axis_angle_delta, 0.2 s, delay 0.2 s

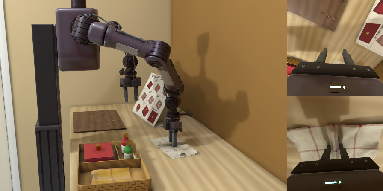R 476 -97 14, 0 0 -100, 12 -99 0, 28. L 324 192 186, 1 -1 -100, 95 32 1, 50. Base. Camera 5 -1583 573, 21 96 -20, 98 -22 -1

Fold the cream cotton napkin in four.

right position: -0.2 -0.1 -0.2; rotation: -0.73 0.68 0.00 0.1; gripper: 2.0
left position: 0.0 0.0 0.0
base: 0.0 0.0 0.0
